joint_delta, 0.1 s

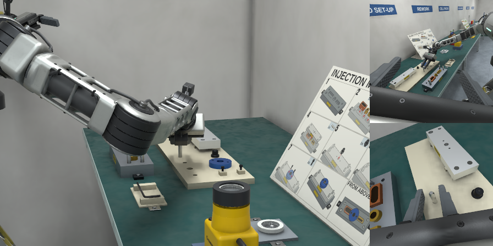R joints 48 52 -64 104 -93 35 -28, 491 -100 63, 38 73 -58, 89 -46 0, 28. L joints -13 38 60 128 -41 90 -58, 253 288 318, 34 -94 -7, -89 -29 -35, 110. Torso joints 377. Base. Camera -229 -1406 471, 48 85 -24, 87 -49 0

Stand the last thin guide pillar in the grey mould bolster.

R494498498495499494493500 B500500500
